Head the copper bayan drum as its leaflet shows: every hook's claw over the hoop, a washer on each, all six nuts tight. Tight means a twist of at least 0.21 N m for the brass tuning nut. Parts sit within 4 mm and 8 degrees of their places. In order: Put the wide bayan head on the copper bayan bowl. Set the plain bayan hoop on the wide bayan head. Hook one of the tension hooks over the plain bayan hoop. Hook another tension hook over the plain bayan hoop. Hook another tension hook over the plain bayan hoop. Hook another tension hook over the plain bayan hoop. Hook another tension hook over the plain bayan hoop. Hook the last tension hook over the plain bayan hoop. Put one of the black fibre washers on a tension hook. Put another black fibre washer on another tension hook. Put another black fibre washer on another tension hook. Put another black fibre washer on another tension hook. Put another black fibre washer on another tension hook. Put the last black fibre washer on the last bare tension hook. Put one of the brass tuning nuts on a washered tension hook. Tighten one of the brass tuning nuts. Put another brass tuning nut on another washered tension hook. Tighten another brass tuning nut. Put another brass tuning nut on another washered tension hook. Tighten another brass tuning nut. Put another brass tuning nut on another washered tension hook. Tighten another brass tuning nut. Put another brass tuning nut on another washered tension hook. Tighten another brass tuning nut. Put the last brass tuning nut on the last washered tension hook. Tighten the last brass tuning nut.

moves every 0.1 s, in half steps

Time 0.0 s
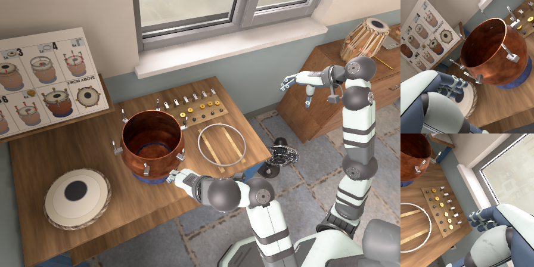C556 R598637382500600501426500567081t513490603i518589604m503590605r489590602e642647325 L513661308499600500574501433081t513510603i518411604m503411605r489410602e569648248

R501500498 L501500498
R501496498 L501496498
R501490498e499492502 L501490498e499492502
R501482498e500480500 L501482498e498482501
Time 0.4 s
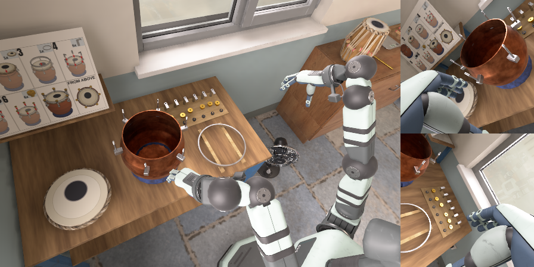C556 R598636382501600500426500567081t513490603i518589604m503590605r489590602e642646326 L513660308500600500574500433081t513510603i518411604m503411605r489410602e569647248

R501472496e500472500 L501472498e496472501
R501464498e499466502 L501464498e497466503
R501456498e495464505 L501456498e500462506
R502450499e489468515 L501450498e503462512
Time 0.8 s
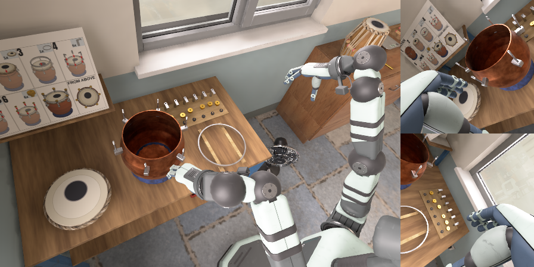C556 R598627382501600501426500567081t513490603i518589604m503590605r489590602e642639326 L513652307499600500574501433081t513510603i518411604m503411605r489410602e569640248

R501448498e488470518 L502448499e504462514
R502452499e493466514 L502452499e501462510
R501456498e497462505 L501456498e499460504
R501458498e499460502 L501458496e498460501
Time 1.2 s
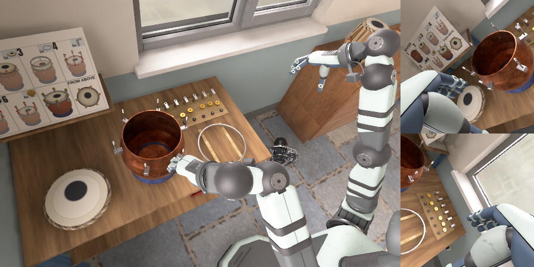C556 R598617382501600500426500567081t513490603i518589604m503590605r489590602e640631328 L513641308499600500574500433081t513510603i518411604m503411605r489410602e570631250

R501458496e497460503 L501458496e499460502
R501460498e498458499 L501460498e496460501
R501460498e498458499 L502460499e497460503
R501456498e497460505 L501456498e499460504
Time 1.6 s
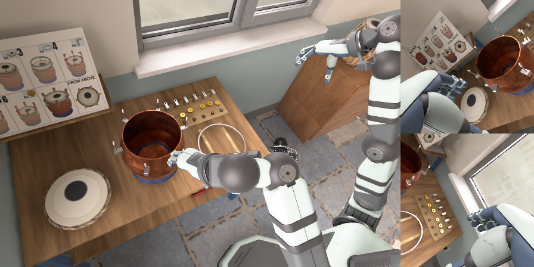C556 R598608382501600501426500567081t513490603i518589604m503590605r489590602e640622328 L513632308500600500574501433081t513510603i518411604m503411605r489410602e569622249

R501456498e499460502 L501456498e499460502
R503458497e499460502 L501456498e499460502
R503458495e498460501 L501460498e496460501
R501458496e497460503 L501458498e499460502
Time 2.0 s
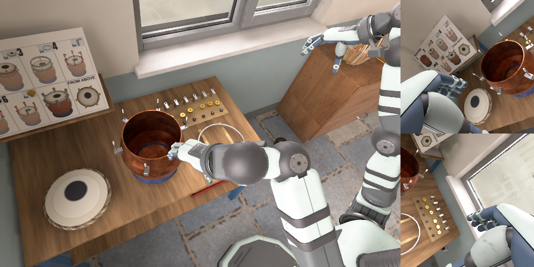C556 R598599382501600501426500567081t513490603i518589604m503590605r489590602e640612328 L513623308499600500574501433081t513510603i518411604m503411605r489410602e570612249

R501456498e497462505 L501456496e499462504
R501458498e499460502 L501458496e499460502
R501460498e498460501 L501460498e496460501
R501458496e498460501 L501458498e497460503
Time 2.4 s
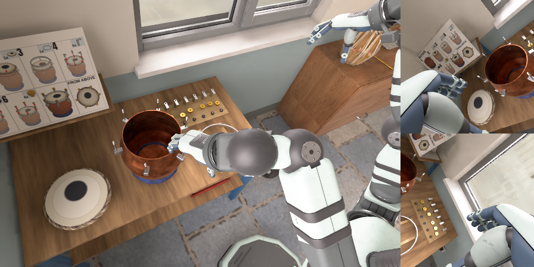C556 R598590382501600501426500567081t513490603i518589604m503590605r489590602e640603328 L513614308499600500574501433081t513510603i518411604m503411605r489410602e570603249

R501456498e497462505 L501456498e499462504
R501458498e499460502 L501458498e499462502
R501460498e498460501 L501460498e497460503
R501458496e496460501 L501458498e497460503
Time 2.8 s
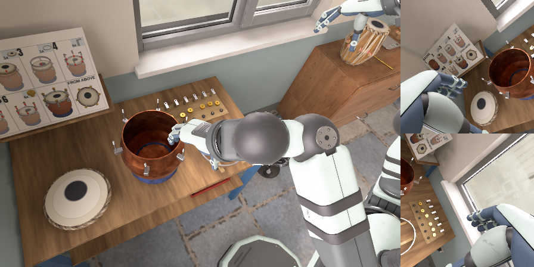C556 R598581382500600500426500567081t513490603i518589604m503590605r489590602e640594328 L513605308499600500574501433081t513510603i518411604m503411605r489410602e570594249

R501456496e497460503 L501456498e499460502
R503458497e499460502 L503458497e499460502
R503464497e501456496 L503462497e496460499
R503470497e508450483 L501470498e492458492
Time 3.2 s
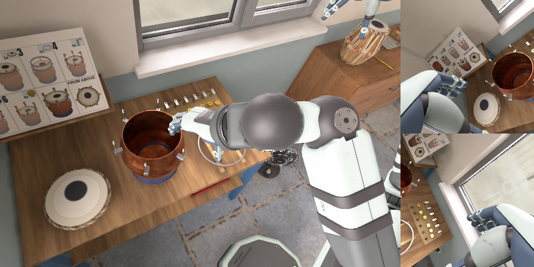C556 R598572382501600500426500567081t513490603i518589604m503590605r489590602e641585327 L513596308499600500574501433081t513510603i518411604m503411605r489410602e569585249

R501478496e507462488 L501478496e492468492
R501486496e499484498 L500488494e496486499
Re497500503
hold
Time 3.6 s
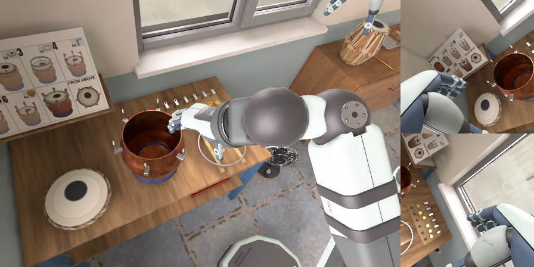C556 R598570382501600501426500567081t513490603i518589604m503590605r489590602e642579325 L513594307500600500574501433081t513510603i518411604m503411605r489410602e569580248

hold
hold
hold
B501501500
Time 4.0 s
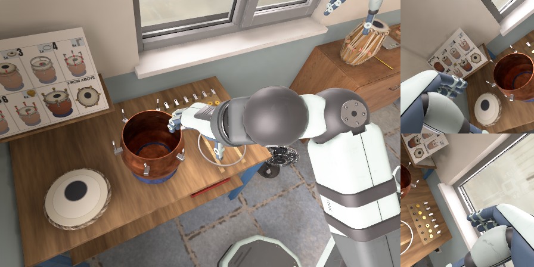C556 R598570382501600501426500567081t513490603i518589604m503590605r489590602e642579325 L513594308499600500574501433081t513510603i518411604m503411605r489410602e569580248

B505506500
B511514499
B518522499
B524528499
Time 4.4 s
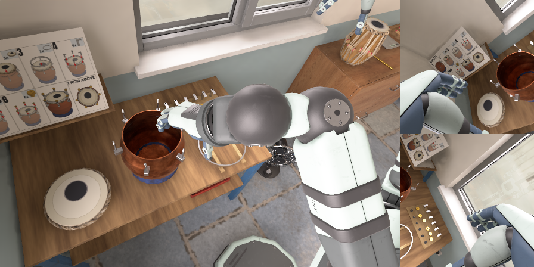C556 R590570381500600500426500567081t513490603i518589604m503590605r489590602e635579325 L506594307499600500574501432081t513510603i518411604m503411605r489410602e561581247

R488500493 B529535499
B533540499
B536544499
B540548498
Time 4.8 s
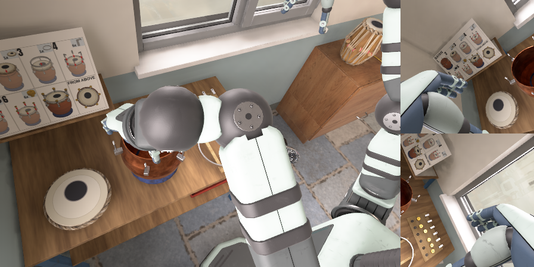C556 R567570378500600500426500568081t513490603i518589604m503590605r489590602e614579321 L482594304499600500574501432081t513510603i518411604m503411605r489410602e540580244

B542551498
B543553498
B544553498
B543552498
